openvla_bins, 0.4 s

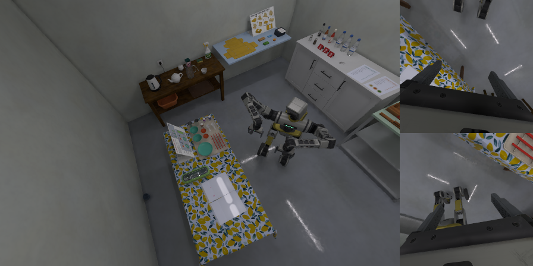R 530 8 1605, 16 50 85, -85 -37 38, 110. L 700 183 1407, 16 50 85, 85 37 -38, 110. Base. Camera 1770, -16 -51 -85

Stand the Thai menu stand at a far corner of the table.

128 128 128 128 128 128 255 128 128 128 128 128 128 255 127 128 154
